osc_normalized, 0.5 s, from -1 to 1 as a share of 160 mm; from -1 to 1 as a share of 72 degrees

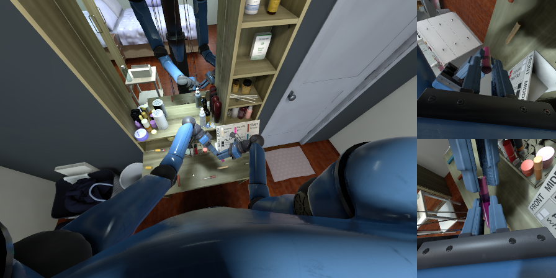R 434 -148 142, 7 79 -61, 84 -38 -39, 15. L 457 -118 164, -55 -54 -64, 72 8 -69, 22. Base. Camera 98 -13 893, 52 -10 -85, -19 -98 0

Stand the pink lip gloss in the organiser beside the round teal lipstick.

[0.000, 0.000, 0.000, 0.000, 0.000, 0.000, 1.00, -0.002, -0.001, -0.001, 0.093, 0.091, 0.109, 1.00, 0.000, 0.000, 0.000]
